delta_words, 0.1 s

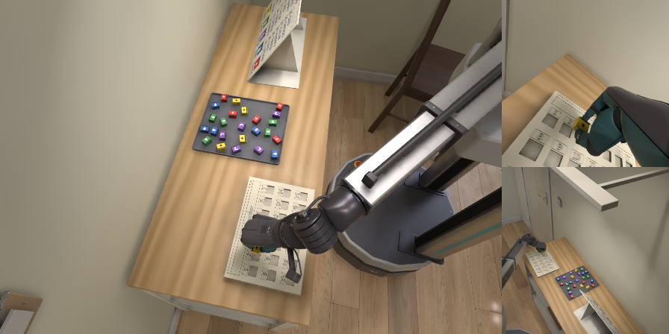R 23 785 207, 1 100 1, -95 0 30, 0, tips 15 32 121, 16 61 122, 7 32 70, -8 29 65, -17 31 57. Base. Camera 855, 1 87 49, 100 -1 0

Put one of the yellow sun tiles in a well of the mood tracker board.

R down 8 near 29 ccw 3 close 1t502513495i502486496m500500500r500500499l501499501 B500500500
